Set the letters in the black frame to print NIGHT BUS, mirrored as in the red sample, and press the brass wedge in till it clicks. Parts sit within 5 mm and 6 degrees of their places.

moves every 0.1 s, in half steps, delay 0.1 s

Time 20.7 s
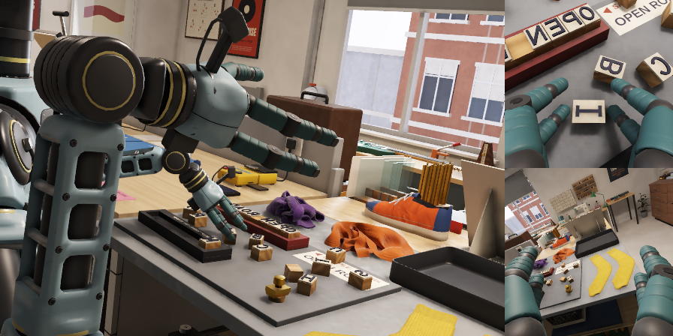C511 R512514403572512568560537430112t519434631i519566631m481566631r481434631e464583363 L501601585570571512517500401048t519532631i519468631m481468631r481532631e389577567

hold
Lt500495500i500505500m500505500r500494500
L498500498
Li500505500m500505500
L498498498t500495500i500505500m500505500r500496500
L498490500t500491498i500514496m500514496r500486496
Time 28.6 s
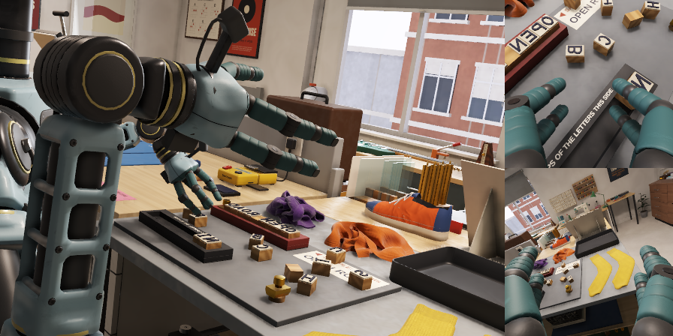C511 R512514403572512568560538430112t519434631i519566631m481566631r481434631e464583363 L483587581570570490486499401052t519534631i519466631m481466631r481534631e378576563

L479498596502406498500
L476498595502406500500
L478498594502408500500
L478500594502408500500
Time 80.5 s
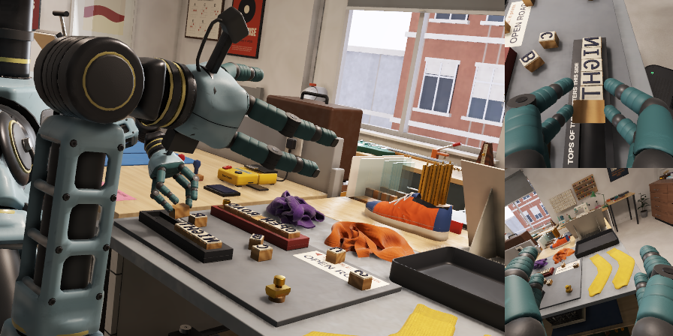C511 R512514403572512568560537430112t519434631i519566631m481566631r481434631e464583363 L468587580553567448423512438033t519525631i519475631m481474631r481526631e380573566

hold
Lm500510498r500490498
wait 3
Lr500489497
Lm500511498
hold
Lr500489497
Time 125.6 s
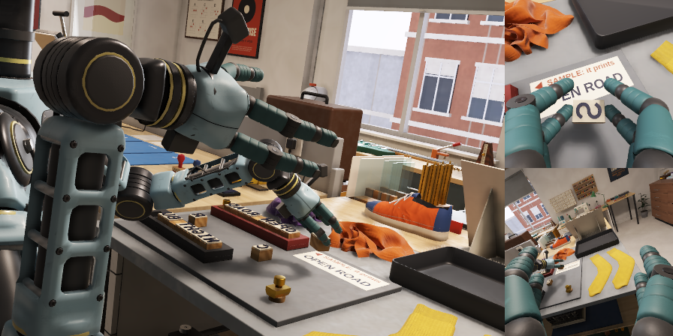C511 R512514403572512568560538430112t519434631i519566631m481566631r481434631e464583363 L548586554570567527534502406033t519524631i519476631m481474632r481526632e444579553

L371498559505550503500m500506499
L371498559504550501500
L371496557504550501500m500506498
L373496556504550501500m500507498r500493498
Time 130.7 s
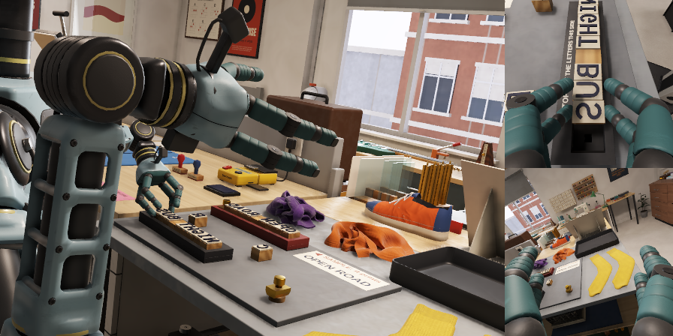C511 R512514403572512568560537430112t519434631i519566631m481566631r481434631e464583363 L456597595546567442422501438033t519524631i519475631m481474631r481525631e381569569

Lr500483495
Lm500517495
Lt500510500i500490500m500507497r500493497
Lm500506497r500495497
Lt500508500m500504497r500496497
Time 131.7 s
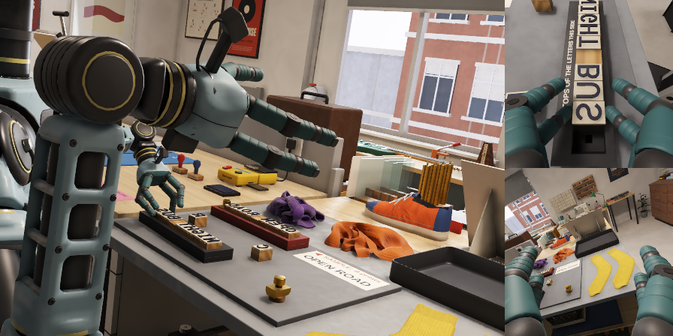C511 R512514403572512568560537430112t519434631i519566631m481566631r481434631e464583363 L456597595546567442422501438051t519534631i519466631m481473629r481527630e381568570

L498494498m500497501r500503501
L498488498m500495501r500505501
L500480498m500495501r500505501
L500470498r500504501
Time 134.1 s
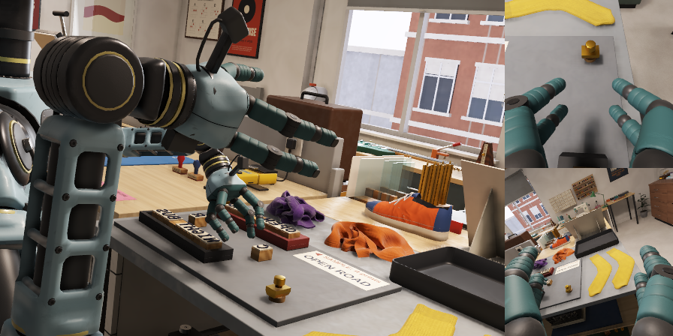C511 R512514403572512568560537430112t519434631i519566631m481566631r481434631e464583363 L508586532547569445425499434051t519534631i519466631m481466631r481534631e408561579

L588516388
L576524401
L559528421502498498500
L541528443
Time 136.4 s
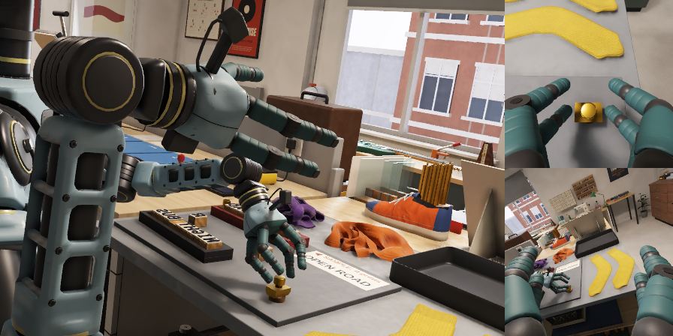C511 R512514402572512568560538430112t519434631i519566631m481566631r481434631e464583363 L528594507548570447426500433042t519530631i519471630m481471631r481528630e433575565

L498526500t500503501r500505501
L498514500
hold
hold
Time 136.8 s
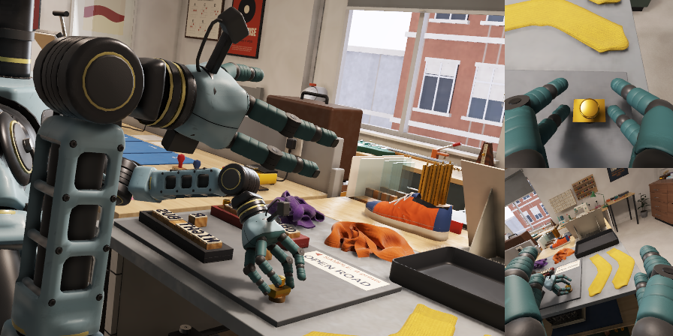C511 R512514403572512568560538430112t519434631i519566631m481566631r481434631e464583363 L528600508549569447427500432048t519532631i519469631m481469631r481532631e431577565

hold
hold
Lt500495500i500505500m500505500r500495500
hold
Lt500495500m500505500r500495500
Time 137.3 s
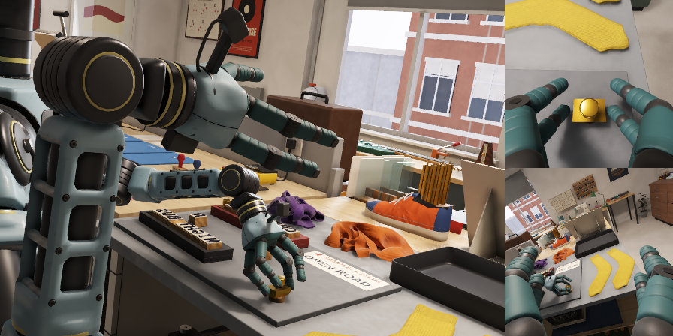C511 R512514403572512568560538430112t519434631i519566631m481566631r481434631e464583363 L528600508549569447427500432044t519530631i519470631m481470631r481530631e431577565

Lt500494500i500505500m500505500r500495500
Lt500498500i500501500m500502500r500498500
Lt500490497i500514496m500515496r500485496
Lt500482493i500529489m500530488r500470488
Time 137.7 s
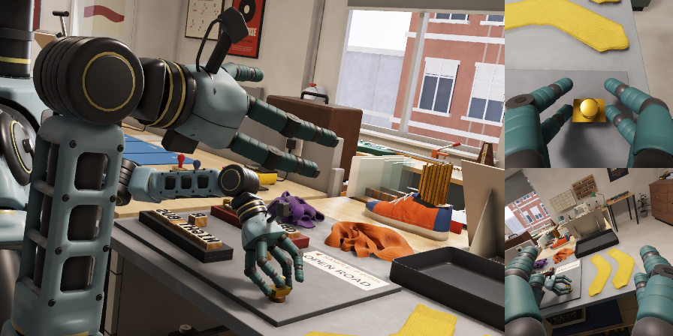C511 R512514402572512568560538430112t519434631i519566631m481566631r481434631e464583363 L528600508549569447427500432035t519525631i519474631m481473631r481527631e431577565

Lt500477490i500535483m500537482r500462482
Lt500505502i500493503m500502500r500497500
hold
Lr500497500
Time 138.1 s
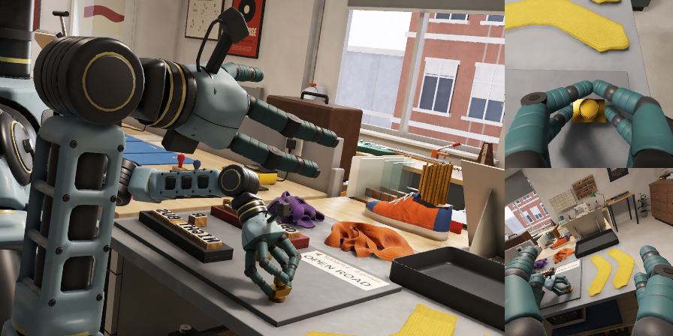C511 R512514403572512568560538430112t519434631i519566631m481566631r481434631e464583363 L528600508549569447427500432004t519513628i519493625m481475631r481526631e431577565

Li500489503m500504500r500495500
Lm500505500r500494500
hold
Lm500506499r500493499
L498498500m500507499r500493499
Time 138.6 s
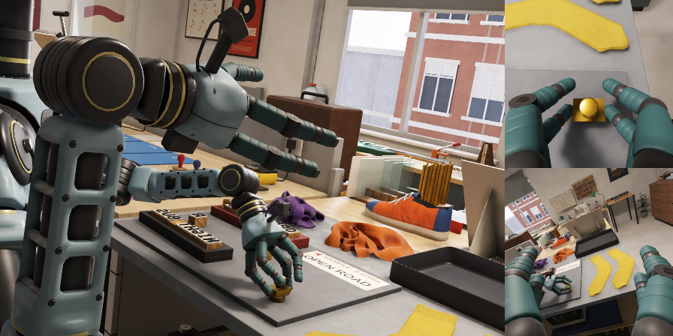C511 R512514402572512568560538430112t519434631i519566631m481566631r481434631e464583363 L528600508549569447427500432029t519523631i519477631m481474632r481526632e431577565

L498494500r500492498
L498488500m500508498
L498480500m500509498r500491498
L498468500
L496456501m500510497r500490497
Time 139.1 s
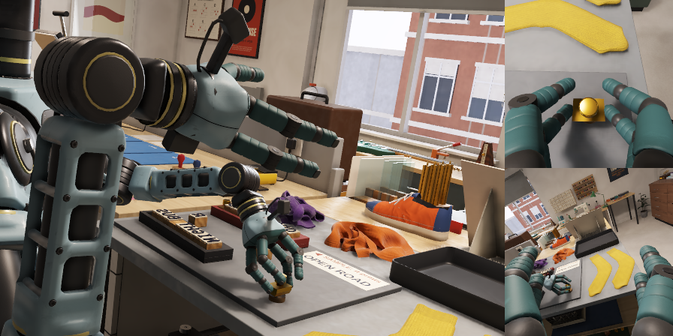C511 R512514403572512568560538430112t519434631i519566631m481566631r481434631e464583363 L528599508549569447427500432030t519523631i519477631m481474632r481526632e431576565

L493446507
L485444515m500511497r500489497
L472448532m500511497
L457456550500502500500m500512497r500489497
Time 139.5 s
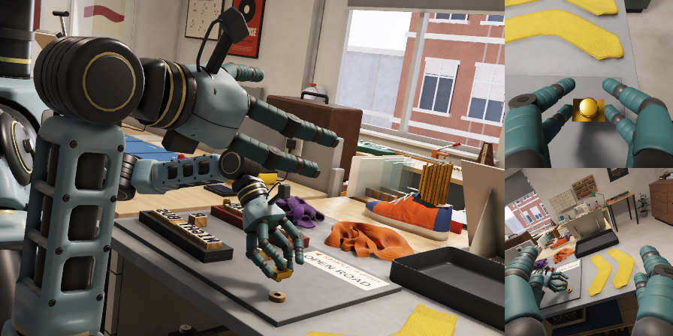C511 R512514402572512568560538430112t519434631i519566631m481566631r481434631e464583363 L527591509549569447427500432030t519523631i519477631m481474632r481526632e432574566

L437468574m500512496r500488497
L423480591m500513496
L413488603500504502500r500487496
L410494608m500513496
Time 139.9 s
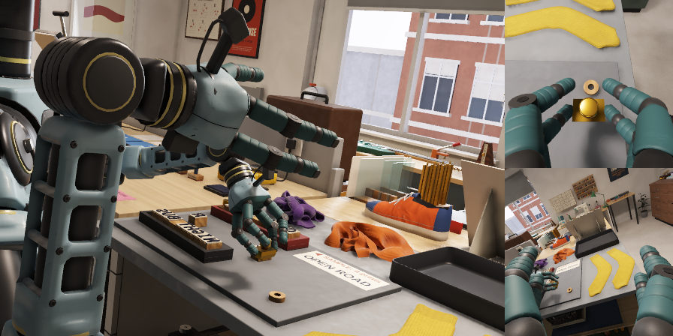C511 R512514403572512568560538430112t519434631i519566631m481566631r481434631e464583363 L519586519549569447426500432030t519523631i519477631m481474631r481526632e423569573

L413496603m500514496r500486496
L417498596500504500500
L419498592502504500500m500515496e405442513
L417496594502506500500r500485496e412498489
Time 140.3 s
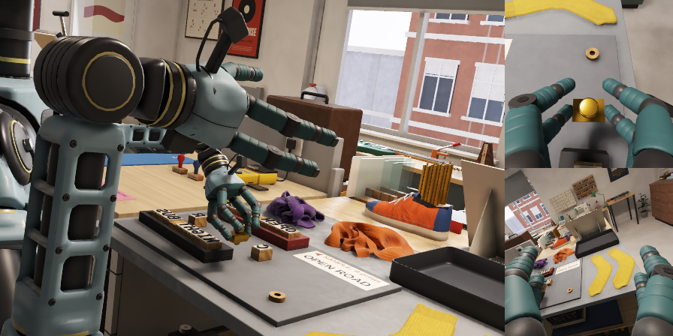C511 R512514403572512568560537430112t519434631i519566631m481566631r481434631e464583363 L505586536548569446426500433030t519523631i519477631m481474631r481526632e404557581

L412498601e420548469
L406500611m500516495r500484495e427558462
L405502615
L403502616500502502500m500517495
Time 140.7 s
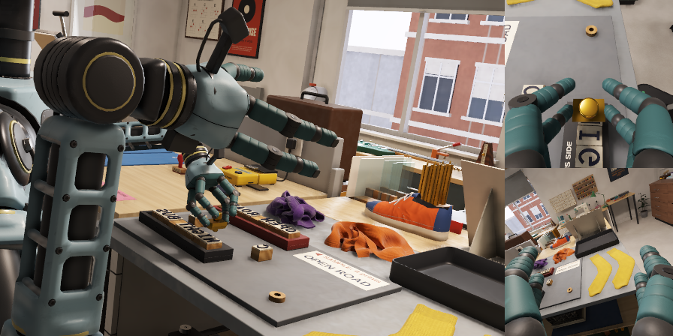C511 R512514403572512568560538430112t519434631i519566631m481566631r481434631e464583363 L490585554547569445424500435030t519523631i519477631m481474631r481525631e391560578

L405500613r500483495
L406500611m500518495e465512479
L406502609502502502500e469498488
L406502609502504502500r500482494e476490495
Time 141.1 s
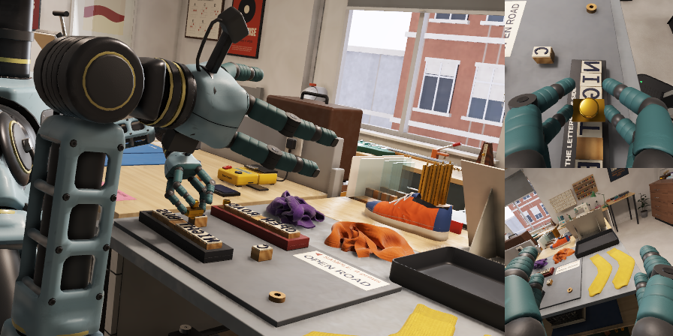C511 R512514403572512568560537430112t519434631i519566631m481566631r481434631e464583363 L476585572547569445423500436030t519523631i519477631m481475631r481525631e383566572

L406502609m500519495e485490499
L406502611r500481494e493486504
L414506601500502502500m500520494
L424512587r500481494
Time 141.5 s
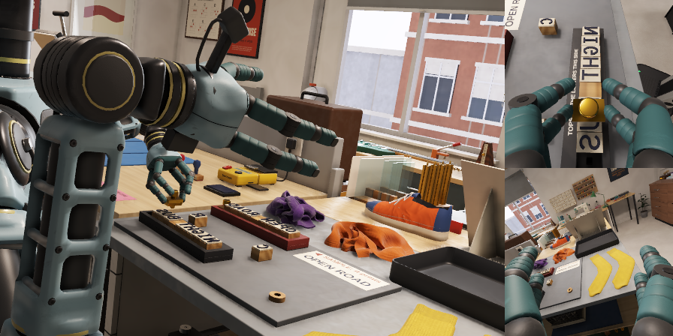C511 R512514403572512568560537430112t519434631i519566631m481566631r481434631e464583363 L461586590546569444422500437030t519523631i519477631m481474632r481525631e380565571

L440518567m500521494r500480494
L457522548
L473524528m500521493r500480493
L484522513m500522493r500479493
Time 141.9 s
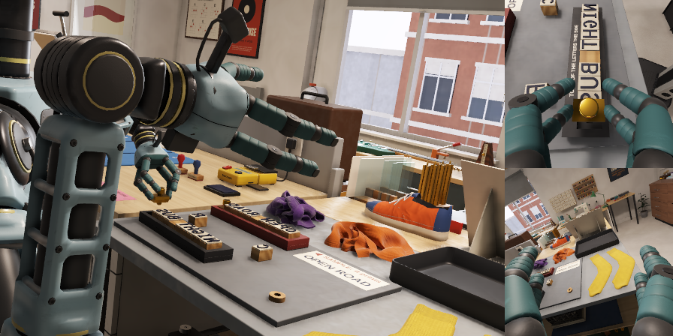C511 R512514403572512568560537430112t519434631i519566631m481566631r481434631e464583363 L453588600545569444422500437030t519523631i519477631m481475632r481525631e380563572

L493516504
hold
Lm500523492r500478493
L498500498
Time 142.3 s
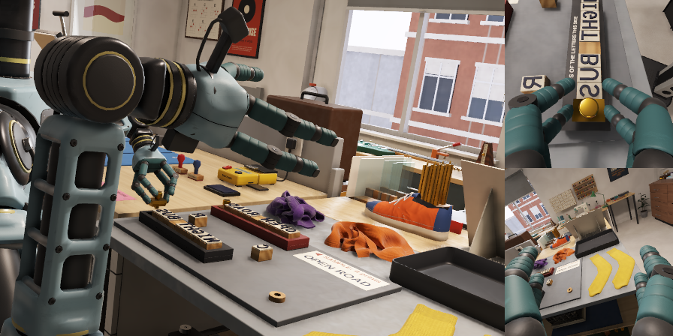C511 R512514403572512568560537430112t519434631i519566631m481566631r481434631e464583363 L451591602545570444422500437030t519523631i519477631m481475632r481525631e380563572

hold
Lm500524492r500477492
hold
Lm500524491
L497504496m500525491r500476492
L497512496502502498500
L497518496r500475491
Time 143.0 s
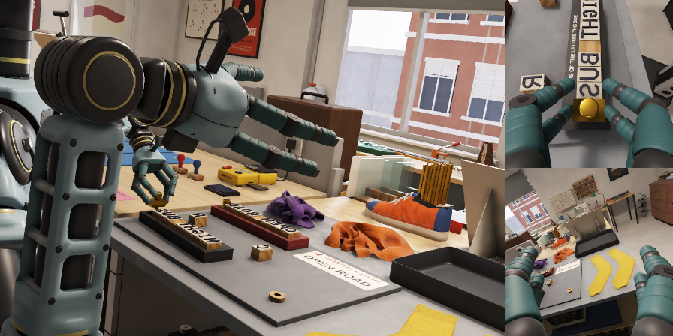C511 R512514403572512568560537430112t519434631i519566631m481566631r481434631e464583363 L451592602545570444422500437030t519523631i519477631m481475632r481525631e380563572

L497520496
L500516498500500500500m500526490
L500514498r500474491
L500510498
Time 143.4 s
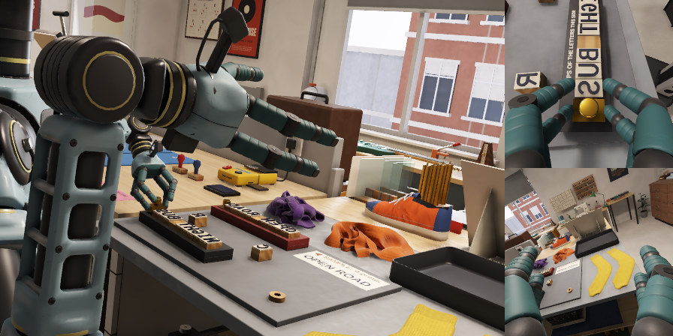C511 R512514403572512568560537430112t519434631i519566631m481566631r481434631e464583363 L451595601545569444422500438030t519523631i519477631m481475632r481525631e380564572

L498508498
L498504498m500527489r500473490
L498504498
hold
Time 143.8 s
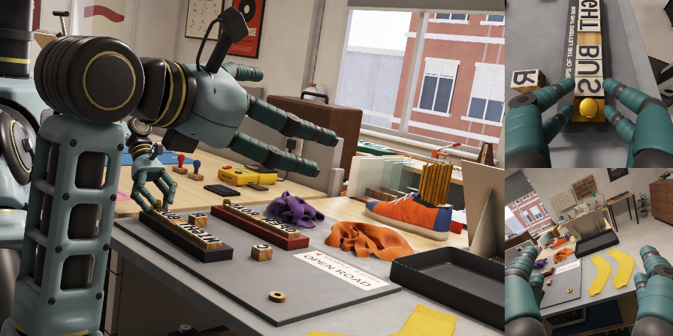C511 R512514403572512568560537430112t519434631i519566631m481566631r481434631e464583363 L451597601545569444422500438030t519523631i519477631m481475631r481525631e381565572

Lm500528489r500472490
hold
Lr500472489
hold
Lt500502500i500498500m500527489
Lt500511500i500489500m500518492r500482493
Lt500511500m500516492r500484493
Lm500515493r500485494
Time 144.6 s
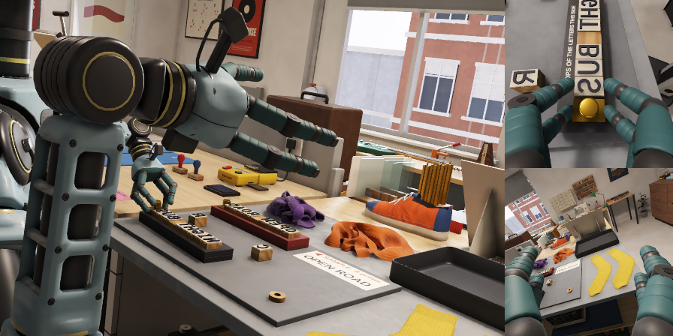C511 R512514403572512568560537430112t519434631i519566631m481566631r481434631e464583363 L451597601545570444422500438034t519525631i519475631m481475631r481525631e381565572

Lm500514494r500487495
Lm500512496r500488496
Lm500511496r500490496
Lm500509497r500491497
Lm500508498r500493498
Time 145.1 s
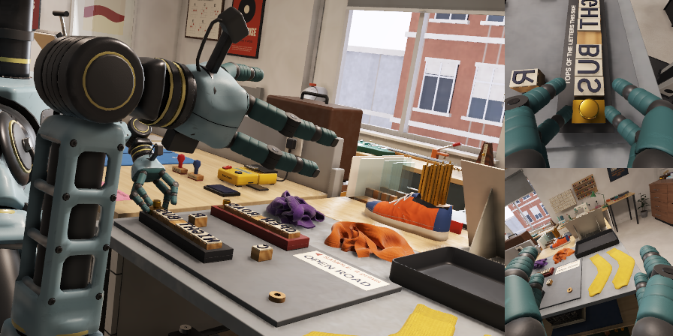C511 R512514403572512568560537430112t519434631i519566631m481566631r481434631e464583363 L451597601545570444422500438051t519534631i519466631m481474629r481526630e381565572

Lm500506499r500494498
Lm500505499r500496499
L498492498m500503500r500497499
L498486498m500502500r500498500
L497476496m500501500r500500501
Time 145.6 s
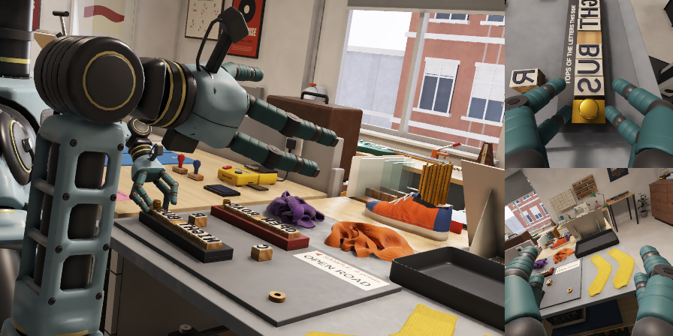C511 R512514403572512568560537430112t519434631i519566631m481566631r481434631e464583363 L451597602545569444422500438051t519534631i519466631m481474629r481526629e381565572

L494466493m500500501r500501501
L487460486m500496501r500504501e483490497
L475462478m500493501r500507501e470486492
L468468472m500493501e462490483
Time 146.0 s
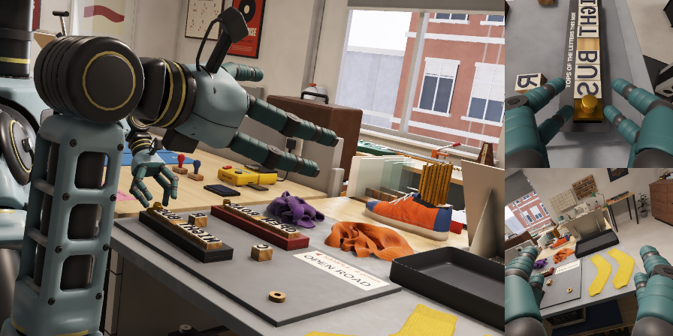C511 R512514403572512568560537430112t519434631i519566631m481566631r481434631e464583363 L450593601545570444422500438051t519534631i519466631m481473630r481527630e380564572

L463480469e463500479
L470490473500500500500r500503500
L480494484
hold
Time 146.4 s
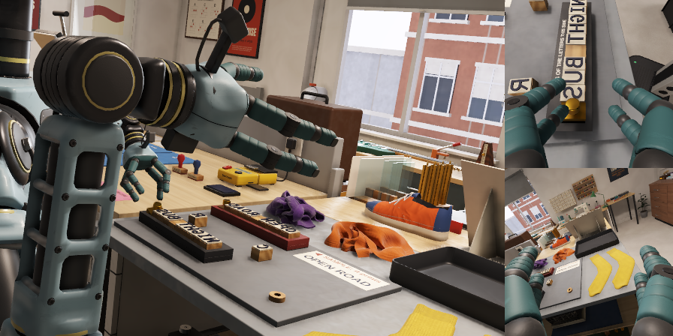C511 R511514403572512568560537430112t519434631i519566631m481566631r481434631e464583363 L445589597545570444422501438051t519534631i519466631m481467631r481533631e374564569

hold
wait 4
L499500496
hold
hold
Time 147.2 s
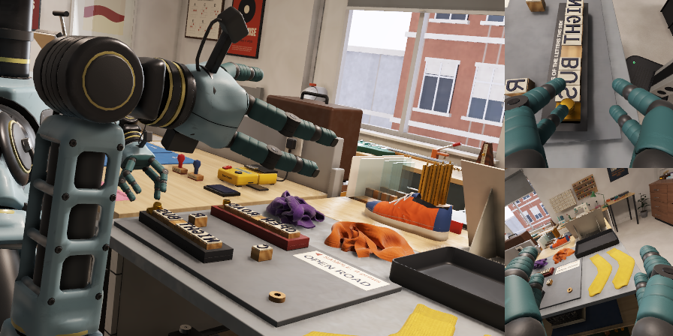C511 R512514403572512568560537430112t519434631i519566631m481566631r481434631e464583363 L444589596545570444422500438051t519534631i519466631m481467631r481534631e373564568

L499498496
hold
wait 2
L498504500
L498510502498500500500
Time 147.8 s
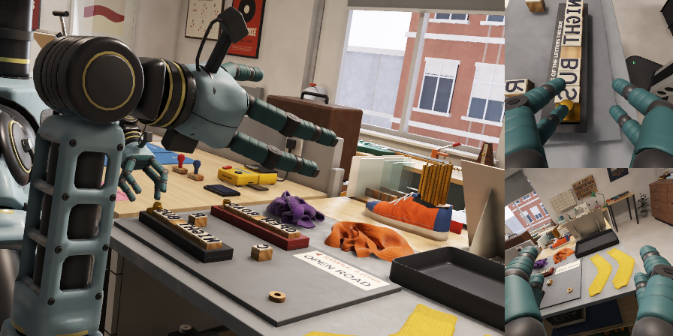C511 R512514403572512568560537430112t519434631i519566631m481566631r481434631e464583363 L445589595545570444422500438051t519534631i519466631m481467631r481534631e373564568

L498516502
L498518502
L498522500
L498528500
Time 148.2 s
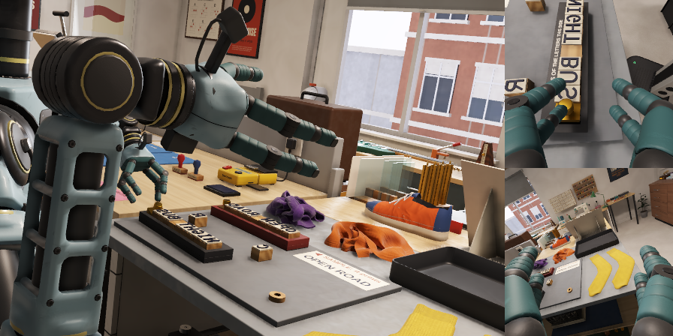C511 R511514402572512568560538430112t519434631i519566631m481566631r481434631e464583363 L445590596545569444422501438051t519534631i519466631m481465631r481534631e373564568

L498532500
L498534500
L498536502m500503501
L499538504m500504502
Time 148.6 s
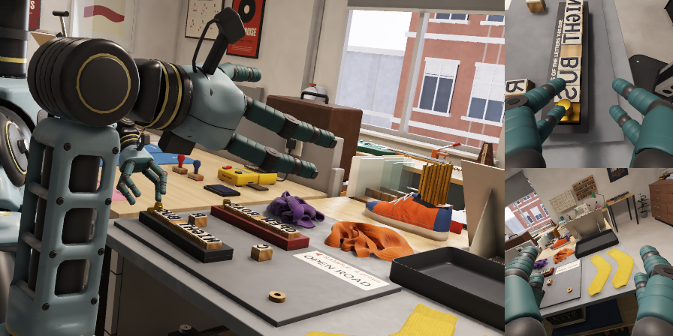C511 R511514401572511568560538430112t519434631i519566631m481566631r481434631e464583363 L445591595547569446422505438051t519534631i519466631m481463630r481534631e373565567

L499540504m500505502
Lm500506503
L501536504
L501530504m500507503
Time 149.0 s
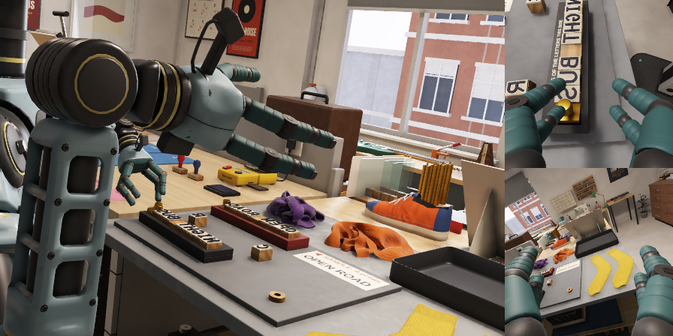C511 R511514401572511568560538430112t519434631i519566631m481566631r481434631e464583363 L444591595548570447422507438051t519534631i519466631m481463629r481534631e373565567

L501520504m500508503
L501508504m500508503
L501496504m500509503
L500488502
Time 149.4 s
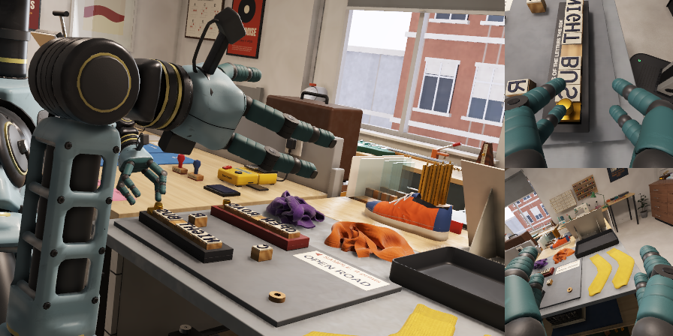C511 R511514402572512568560538430112t519434631i519566631m481566631r481434631e464583363 L444590596547570446422505438051t519534631i519466631m481464631r481534631e373566567

L500488500
Lm500507500
hold
Lm500498499
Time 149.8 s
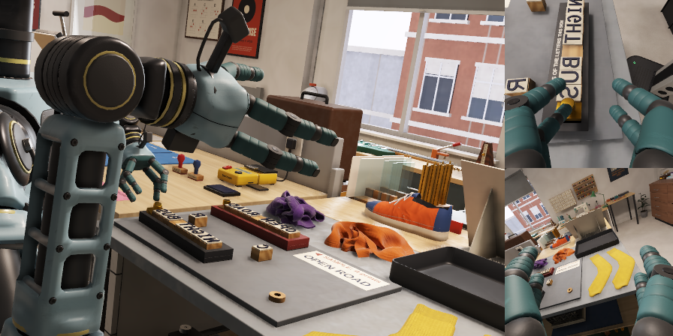C511 R512514403572512568560537430112t519434631i519566631m481566631r481434631e464583363 L445589596545569444422501438051t519534631i519466631m481470633r481534631e373565568

Lm500495498
Lm500494498
L501498496
L506498491
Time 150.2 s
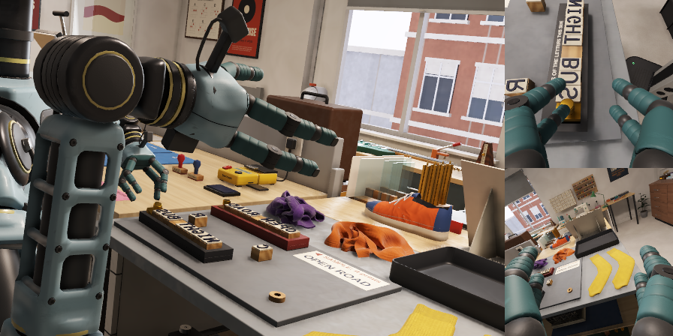C511 R512514403572512568560537430112t519434631i519566631m481566631r481434631e464583363 L445589596545569444422500438051t519534631i519466631m481468631r481534631e374564568

L510500488
L512504487
L510506490
L505508495
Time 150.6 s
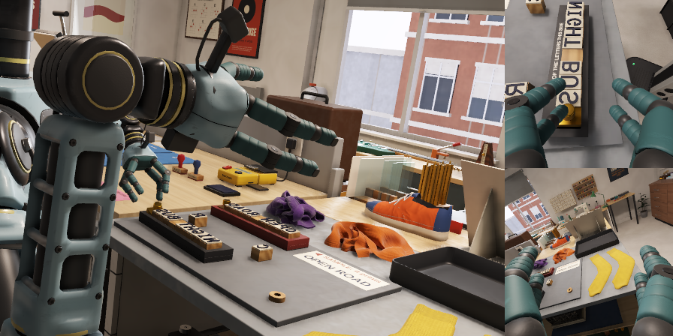C511 R512514403572512568560537430112t519434631i519566631m481566631r481434631e464583363 L446589595545569444422500438051t519534631i519466631m481466631r481534631e374564568

L500508498
L496504501
L495502503
L495498505
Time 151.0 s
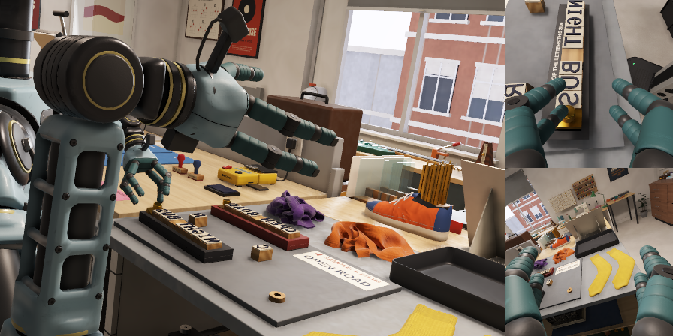C511 R512514403572512568560537430112t519434631i519566631m481566631r481434631e464583363 L447590594545569443422500438051t519534631i519466631m481466631r481534631e374565568

L493496507
L494496509
L494498509
L494498509
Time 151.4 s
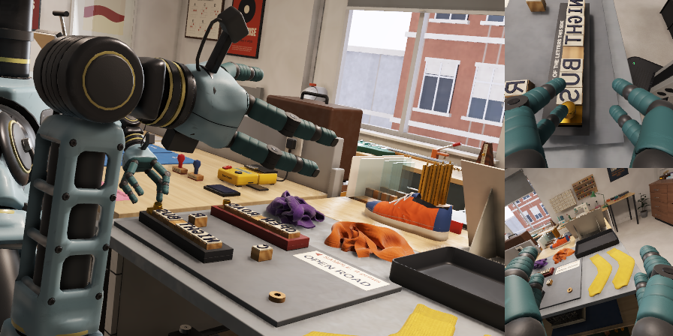C511 R512514403572512568560537430112t519434631i519566631m481566631r481434631e464583363 L446590596545569443422500438051t519534631i519466631m481466631r481534631e374565568

L493498507
L493500507
L495500505
hold
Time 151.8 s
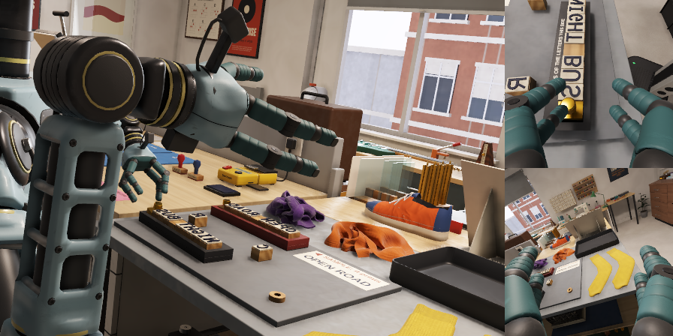C511 R512514403572512568560537430112t519434631i519566631m481566631r481434631e464583363 L445590597545569443422500438051t519534631i519466631m481466631r481534631e374564569

hold
L498498498
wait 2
L498494500t500488500i500512500m500512500r500488500
L500488500502500500500
L508486500t500488500i500512500m500512500r500488500
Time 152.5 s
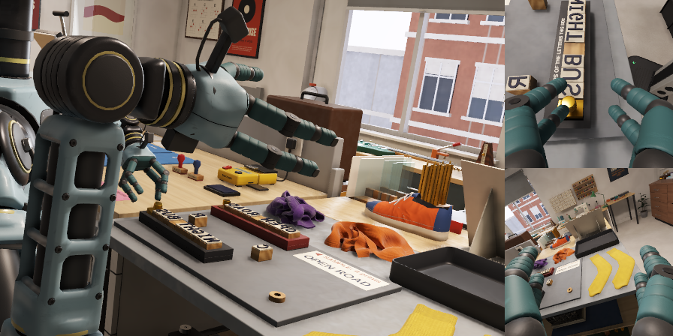C511 R512514403572512568560537430112t519434631i519566631m481566631r481434631e464583363 L445589598545569444422500438042t519529631i519470631m481470631r481530631e375564569

L516488499t500488500i500512500m500512500r500488500e506488509
L526492497t500495499i500507498m500507498r500493498
L532496496t500483493i500526489m500526489r500474489
L535498493t500497499i500505499m500504499r500495499
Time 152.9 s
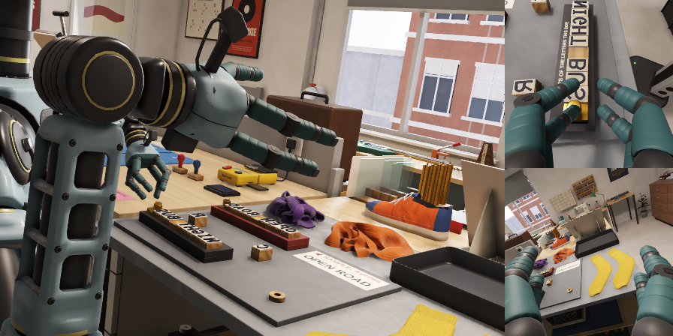C511 R512514403572512568560537430112t519434631i519566631m481566631r481434631e464583363 L448588598545570444422500438018t519517631i519483630m481483630r481518630e375562570

L535500493t500485494i500522490m500522490r500478490
L531504492t500505504i500492505m500492505r500507505
L523508493t500495499i500509497m500510497r500490497
L515512495t500506503i500490504m500492504r500508504
